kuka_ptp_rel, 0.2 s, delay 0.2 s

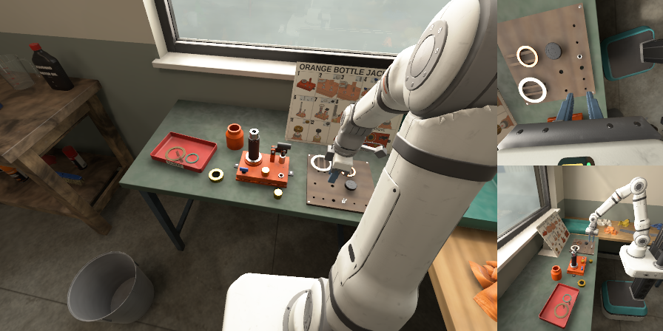R joints 11 16 124 0 40 -90, 468 -81 121, 1 0 -100, -98 21 -1, 24. Torso joints 488. Base. Camera 1 156 684, 65 5 -75, 8 -100 0

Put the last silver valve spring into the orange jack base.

PTP_REL {A1 2.84, A2 3.40, A3 0.76, A4 0.04, A5 -4.17, A6 -2.87}
